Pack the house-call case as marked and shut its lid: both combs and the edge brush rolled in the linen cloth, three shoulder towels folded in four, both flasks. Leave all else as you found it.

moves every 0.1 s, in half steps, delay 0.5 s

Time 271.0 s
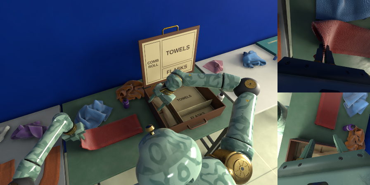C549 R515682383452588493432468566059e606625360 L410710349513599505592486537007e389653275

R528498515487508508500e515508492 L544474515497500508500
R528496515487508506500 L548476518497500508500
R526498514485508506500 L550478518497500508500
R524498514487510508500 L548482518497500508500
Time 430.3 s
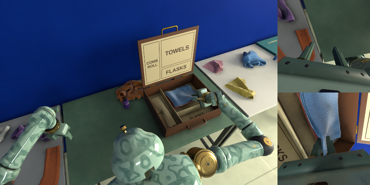C549 R585714421474572564473431567017e631681322 L396685339497600508599504486059e369656274

R499488504487500494500
R500488502485500494497
R498488502485500494500
R500488502485500494500
R500488502485500494500
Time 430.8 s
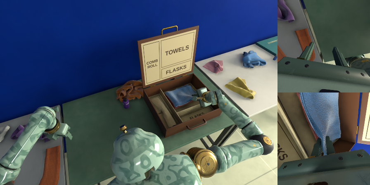C549 R585713422475574562472433569015e631680323 L397685339497600508599504486059e369656274

R498490502488500496500
R498492500492502497500
hold
R500498500498500500500
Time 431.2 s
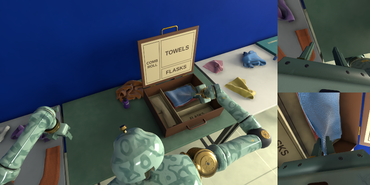C549 R585711422479582553469443576014e630676329 L397685339497600508599504486059e369656274

hold
hold
R502500500494500497500
R500500500489500494500
